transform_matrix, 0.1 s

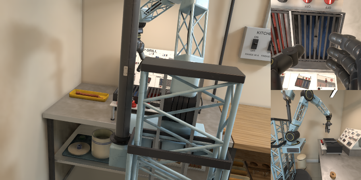R 585 280 307, 1 0 -100, 0 100 0, 46, tips 0 -36 176, 30 33 178, 0 33 178, -30 33 178. Base. Camera -841 68 671, 94 12 -33, 16 -98 8
matrix: -1.000 0.002 0.007 0.585 0.002 1.000 0.002 0.280 -0.007 0.002 -1.000 0.307; gripper: 0.046; thumb: 0.000 -0.036 0.176; index: 0.030 0.033 0.178; middle: 0.000 0.033 0.178; ring: -0.030 0.033 0.178
base: 0.000 0.000 0.000

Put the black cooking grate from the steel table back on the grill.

done
